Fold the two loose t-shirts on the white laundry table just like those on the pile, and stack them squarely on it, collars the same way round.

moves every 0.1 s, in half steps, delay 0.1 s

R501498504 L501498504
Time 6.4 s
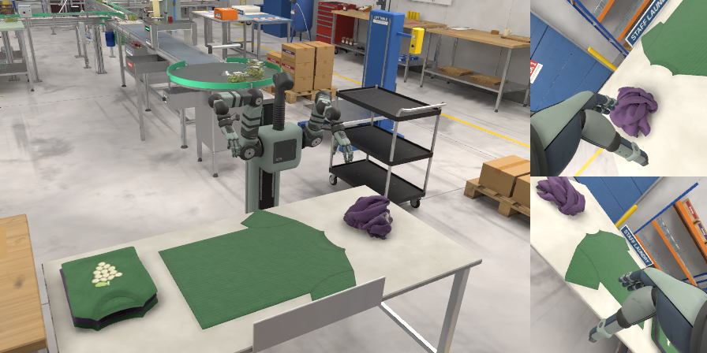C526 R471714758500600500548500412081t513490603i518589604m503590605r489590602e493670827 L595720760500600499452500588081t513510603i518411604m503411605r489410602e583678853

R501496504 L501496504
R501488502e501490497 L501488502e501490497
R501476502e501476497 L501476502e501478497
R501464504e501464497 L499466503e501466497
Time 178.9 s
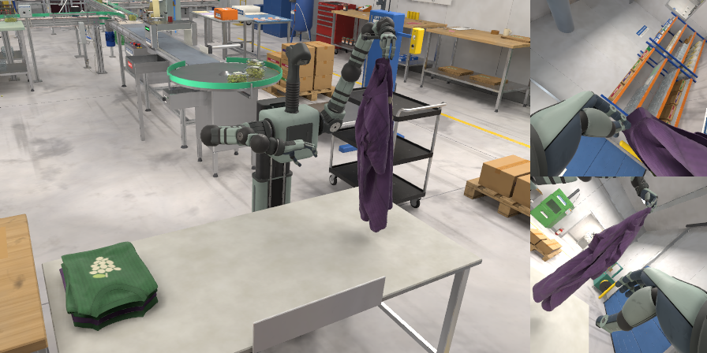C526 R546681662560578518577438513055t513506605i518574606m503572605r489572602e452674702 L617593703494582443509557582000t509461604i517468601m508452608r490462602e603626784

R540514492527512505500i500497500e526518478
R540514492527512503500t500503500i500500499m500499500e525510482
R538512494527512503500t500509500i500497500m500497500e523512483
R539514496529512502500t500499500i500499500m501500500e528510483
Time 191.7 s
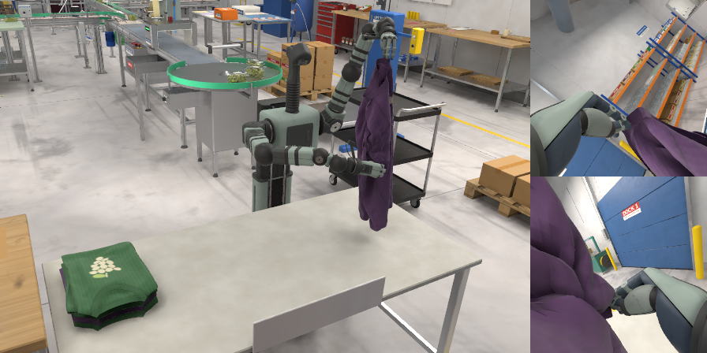C526 R623695678563531571575500434000t511535605i518541605m504536605r489538602e507686688 L617593703494582443509557582000t509461604i517468601m508452608r490462602e602626784

R491470454492500507500
R491472454492500507500
R491476465492500507500
R493480475
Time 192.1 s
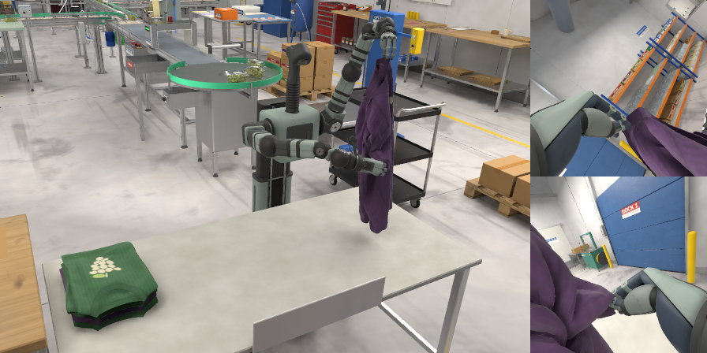C526 R621690668561539569575500434000t511535605i518541605m504536605r489538602e512679690 L617593703494582443509557582000t509461604i517468601m508452608r490462602e602626784

R495490487497500503500
hold
hold
R498498505
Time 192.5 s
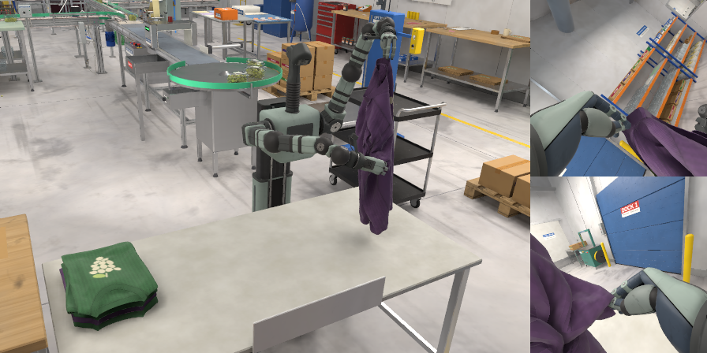C526 R620688664559543568575500434000t511535605i518541605m504536605r489538602e515676692 L618593703494582443509557582000t509461604i517468601m508452608r490462602e602626784

hold
hold
hold
hold
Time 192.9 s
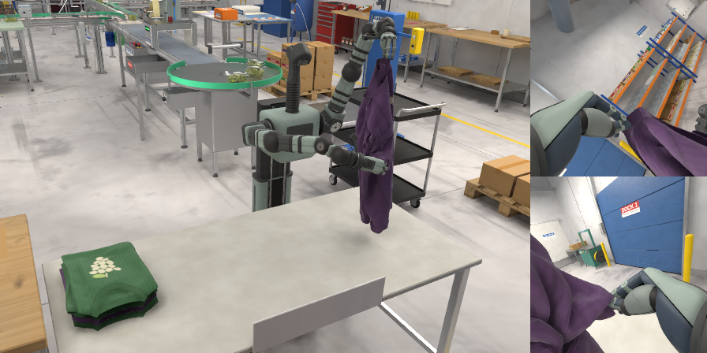C526 R620688664559543568575500434000t511535605i518541605m504536605r489538602e515675692 L617593703494582443509557582000t509461604i517468601m508452608r490462602e602626784

hold
hold
hold
hold
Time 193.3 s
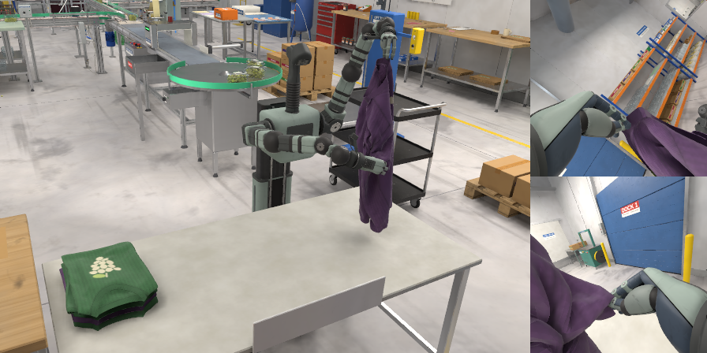C526 R620688664559543568575500434000t511535605i518541605m504536605r489538602e515675692 L618593703494582443509557582000t509461604i517468601m508452608r490462602e602626784

hold
hold
hold
hold
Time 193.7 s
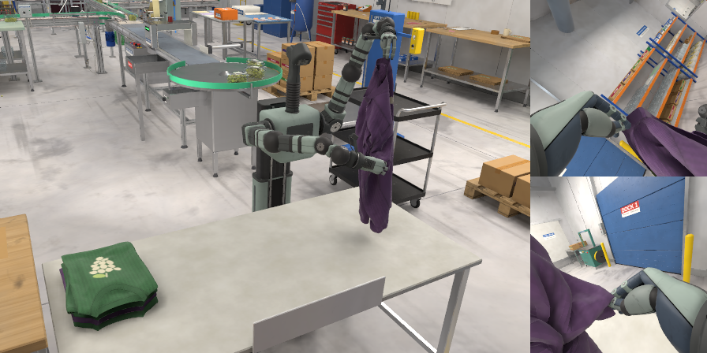C526 R620688664559543568575500434000t511535604i518541605m504536605r489538602e515675692 L618593703494582443509557582000t509461604i517468601m508452608r490462602e602626784

hold
hold
hold
hold
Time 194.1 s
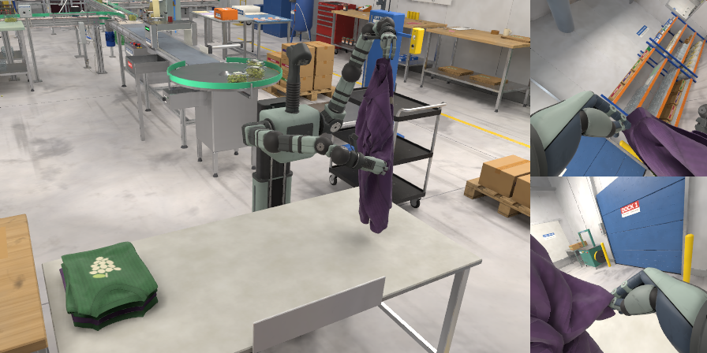C526 R620688664559543568575500434000t511535604i518541605m504536605r489538602e515676692 L618593703494582443509557582000t509461604i517468601m508452608r490462602e602626784

hold
hold
hold
R485494495496502500500 L485500506500504500500
R471486485492506501500 L469500509500508500500
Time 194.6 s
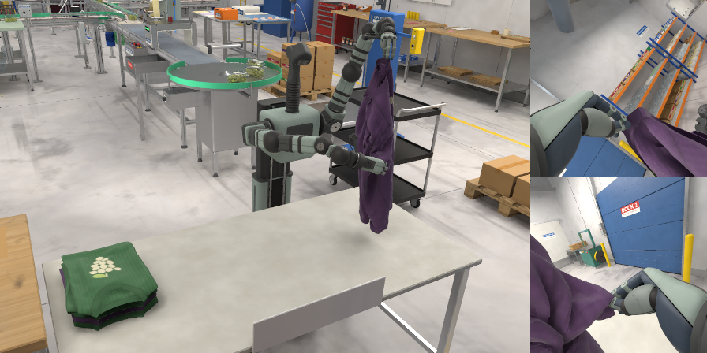C526 R620688664559543568575500434000t511535604i518541605m504536605r489538602e515675692 L617593703494582443509557582000t509461604i517468601m508452608r490462602e602626784

R452476475488508502500 L452500514500510500500
R440468471484510504500 L440498516497512499500e488494507
R434466467481510505500 L436500518499514498500
R436466466481510505500e462478501 L437502515500514500500
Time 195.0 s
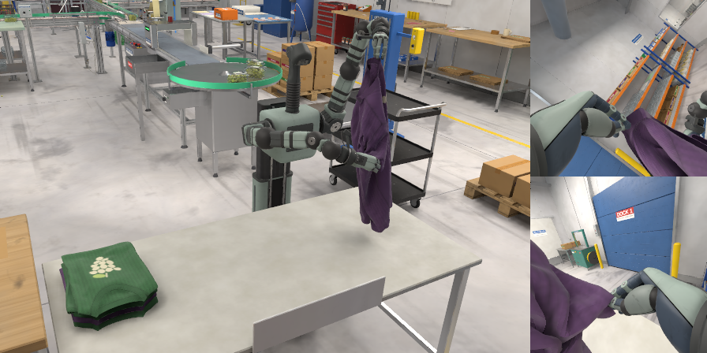C526 R610683658563550560571495430000t511535604i518541605m504536605r489538602e507672691 L607593705489582443515558580000t509461604i517468601m508451608r490462602e600625787

R437466468481512505500 L439502514500514500500
R439466469482512504500 L441502514500516500500
R437466470482510504500 L440502516500516500500
R437464470481510505500 L440502516500514500500e483500496
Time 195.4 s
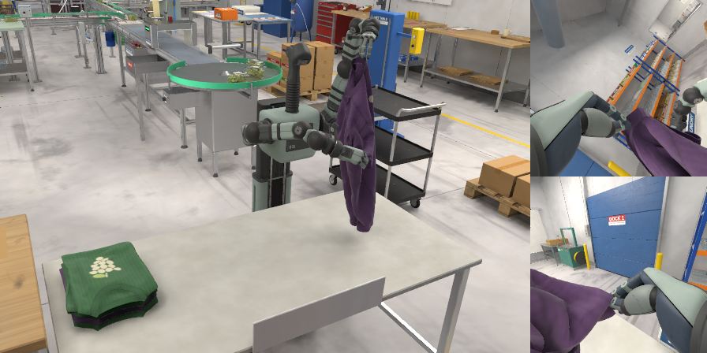C526 R597676649565560547565487425000t511536604i518541605m504536605r489538602e497666691 L594594707483582445524557578000t509461603i517468601m508451608r490462602e598624788

R436462473481510505500 L440500516500514500500
R436464473483510506500 L440500516500514500500
R438464472482510504500 L442500515500514500500
R441462473482510504500 L444502515500514500500
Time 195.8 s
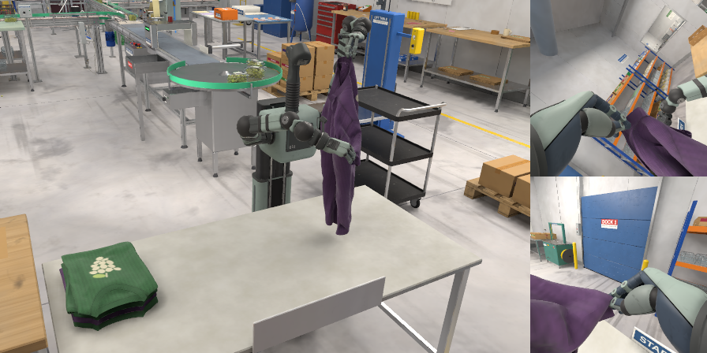C526 R584669642566567534561480423000t511536604i518541605m504536605r489538602e489661694 L581594710478582447532557576000t508461603i517468601m508451608r490462602e594623789

R441462473483512506500 L444502517501514502500
R441462475483514506500 L442500517500514500500
R440460478483514506500 L442500517498514501500m496517492e471502492
R438460478484514508500 L444500517498514501500e469502490
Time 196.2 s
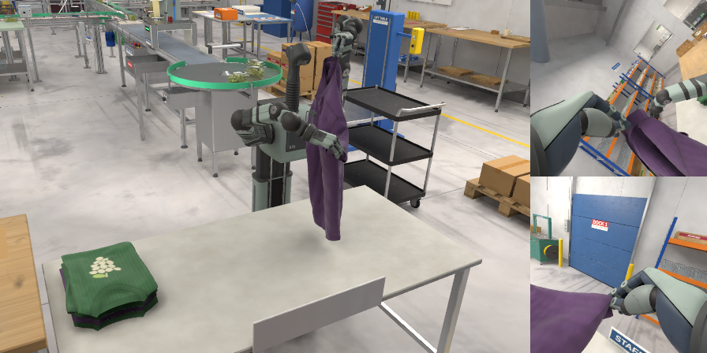C526 R571662635565573519554472421000t511536604i518542605m504536605r489538602e483656697 L569594712473582450539557572000t508461603i517468601m508451608r490462602e590623788

R437460481484514508500 L444502515500514500500e474502493
R437460481484514508500 L445502514500514500500t507477486e487500499
R438460483484514508500 L446500516500512500500e496500500
R441458486484514508500 L448500515500512500500e500500500
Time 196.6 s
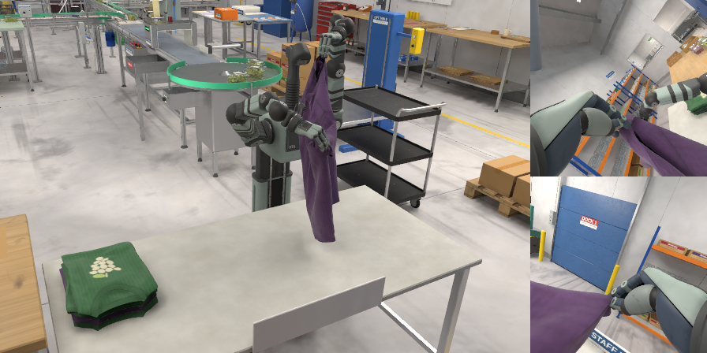C526 R557653629562578503548465419000t511536604i518542605m504536605r489538602e478651701 L556595715468582453546557568000t510454601i517467602m501457606r490462602e585623787

R441458486486514507500 L446500516500514500500t506480488e502500499
R439458486485514506500 L446502516500514500500m503510494e506502498
R437458487486514507500 L447502513500512500500e505502496
R437458487486512507500 L447500513498512501500e505502496
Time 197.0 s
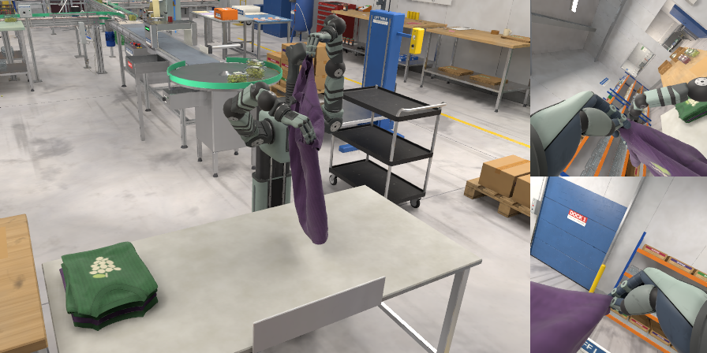C526 R544645625558581488541459419000t511536604i518542605m504536605r489538602e475647705 L545595717464582456553557563000t510454601i517467602m501458606r490462602e585623788

R441454490484512508500t505530483 L448500515498514501500e502502495
R443458491485514506500 L451500516501514502500e500502494
R452464492487512505500 L460500513501510502500e498502494
R464474494491508505500 L469500509500506500500e498502494
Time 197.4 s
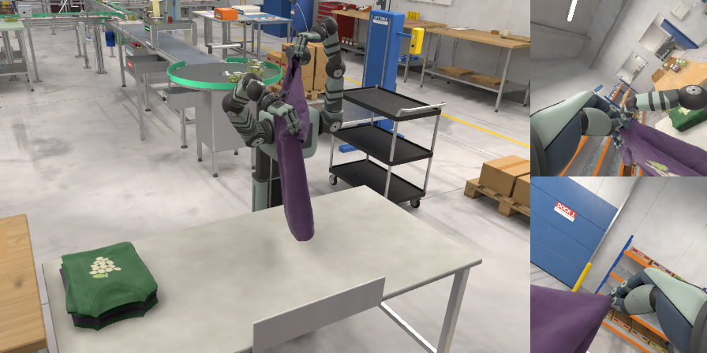C526 R531636622552581475536452420000t511536604i518542605m504536605r489538602e474643709 L534595719459582460558557558000t510453601i517467602m501458606r490462602e585623788

R483486500 L485500506500504500500e499502496
Le499500496
hold
hold
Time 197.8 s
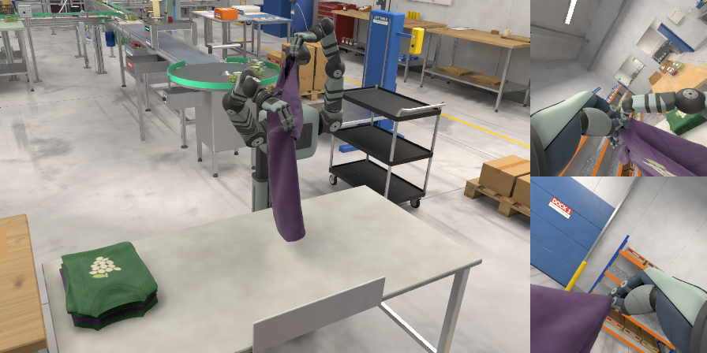C526 R527634621550582471535451421000t511536604i518542605m504536605r489538602e474642711 L531595720458582461559557557000t510453600i517467602m501458606r490462602e585623787

hold
R500496504
hold
hold
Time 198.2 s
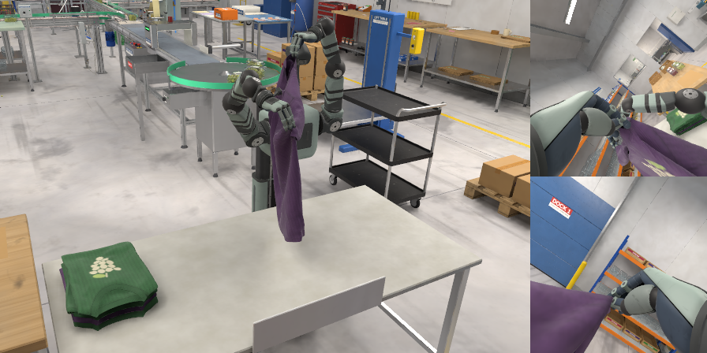C526 R527634621550582471535450420000t511536604i518542605m504536605r489538602e474642711 L531595720458582461559557557000t510453600i517467602m501458606r490462602e585623787

hold
hold
hold
hold
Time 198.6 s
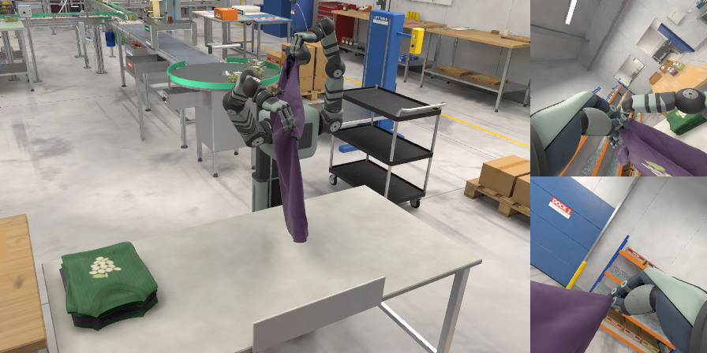C526 R527634621550582471535451420000t511536604i518542605m504536605r489538602e475642711 L531595720458582461559557557000t510453600i517467602m501458606r490462602e585623787

hold
hold
hold
hold
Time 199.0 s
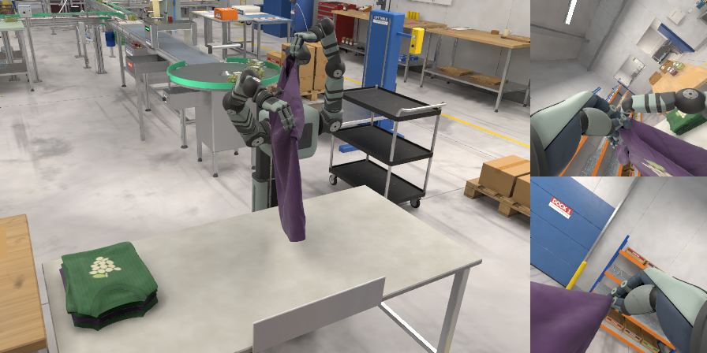C526 R527634621550582471535451420000t511536604i518542605m504536605r489538602e475642711 L531595720458582461559557557000t510453600i517467602m501458606r490462602e585623787

hold
hold
hold
hold
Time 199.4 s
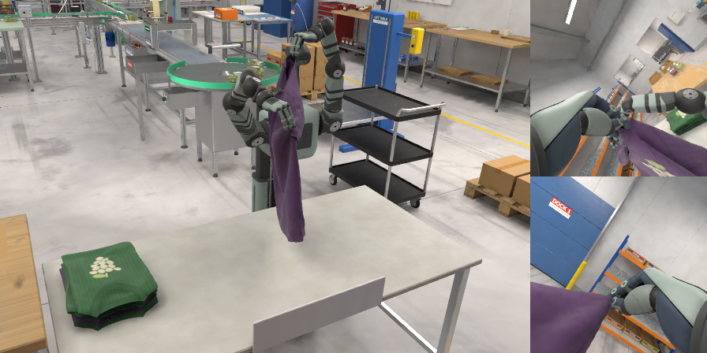C526 R527634621550582471535451420000t511536604i518542605m504536605r489538602e475642711 L531595720458582461559557557000t510453600i517467602m501458606r490462602e585623787

hold
hold
hold
hold
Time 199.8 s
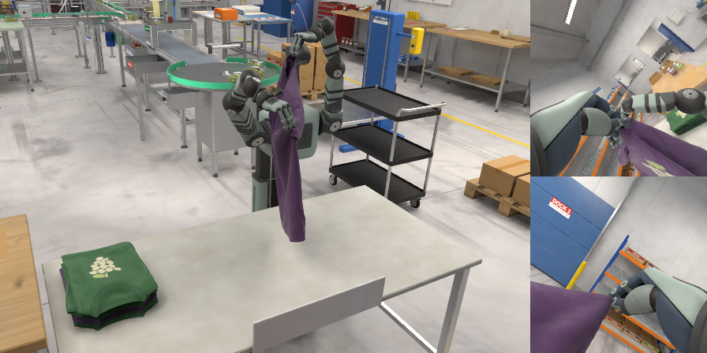C526 R527634621550582471535451420000t511536604i518542605m504536605r489538602e475642711 L531595720458582461559557557000t510453600i517467602m501458606r490462602e585623787

hold
hold
hold
hold
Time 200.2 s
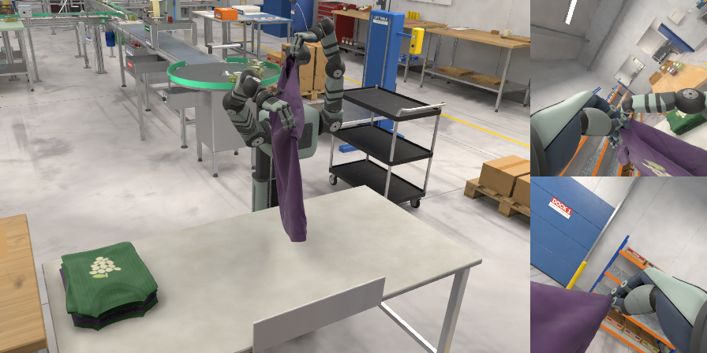C526 R527634621550582471535451420000t511536604i518542605m504536605r489538602e475642711 L531595720458582461559557557000t510453600i517467602m501458606r490462602e585623787

hold
hold
hold
hold
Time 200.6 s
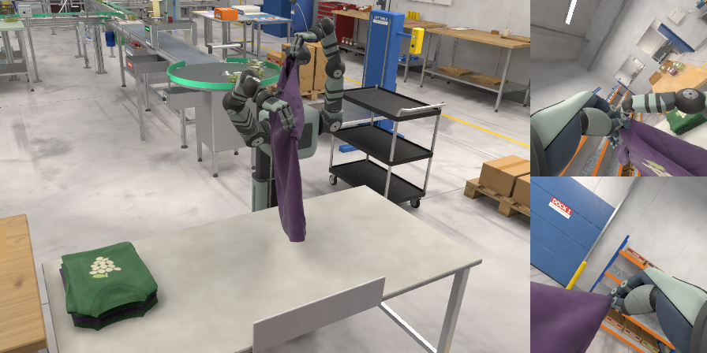C526 R527634621550582471535451420000t511536604i518542605m504536605r489538602e475642711 L531595720458582461559557557000t510453600i517467602m501458606r490462602e585623787

hold
hold
hold
hold
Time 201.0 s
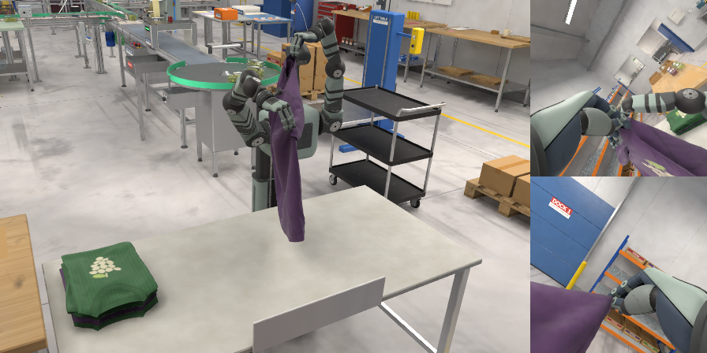C526 R527634621550582471535451420000t511536604i518542605m504536605r489538602e475642711 L531595720458582461559557557000t510453600i517467602m501458606r490462602e585623787

hold
hold
hold
hold
hold
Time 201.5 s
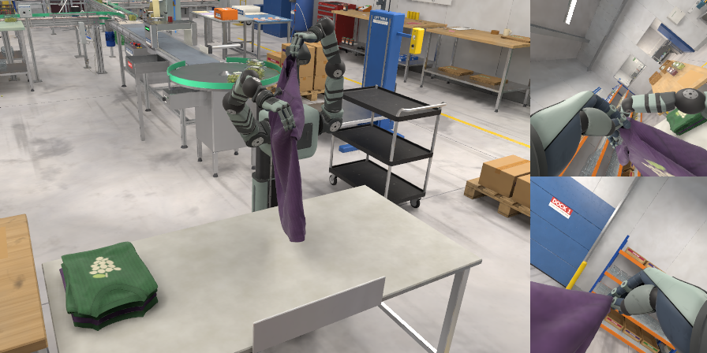C526 R527634621550582471535451420000t511536604i518542605m504536605r489538602e475642711 L531595720458582461559557557000t510453600i517467602m501458606r490462602e585623787

hold
hold
hold
hold
hold
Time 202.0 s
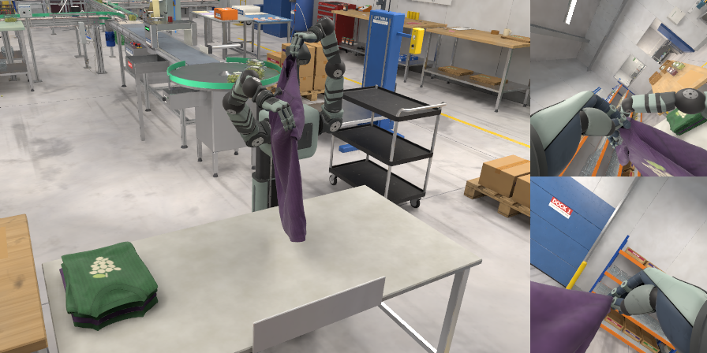C526 R527634621550582471535451420000t511536604i518542605m504536605r489538602e475642711 L531595720458582461559557557000t510453600i517467602m501458606r490462602e585623787

hold
hold
hold
B500498504
B501491515
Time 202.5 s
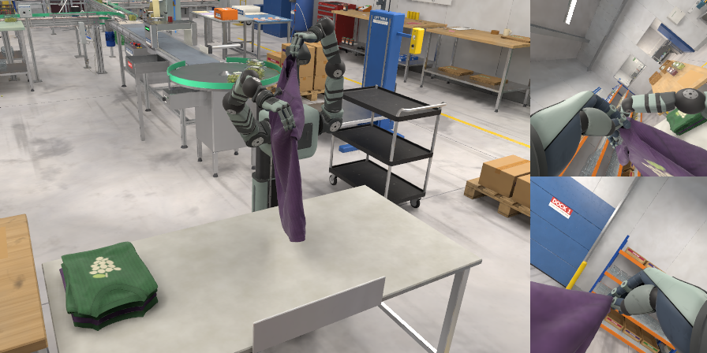C526 R527634621550582471535451420000t511536604i518542605m504536605r489538602e475642711 L531595720458582461559557557000t510453600i517467602m501458606r490462602e585623787

B502483530
B502474544
B503468556
B504462566
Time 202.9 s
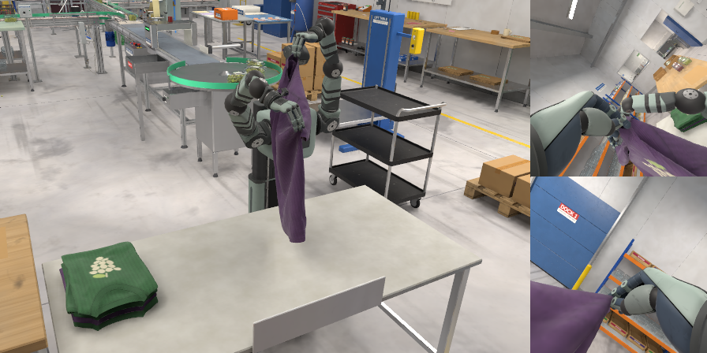C526 R537634618552582475541450423000t511536604i518542605m504536605r489538602e477642703 L532595717461582458555557561000t510453600i517467602m501458606r490462602e580623788

B505459572
B506457575
B506457574
B505459571
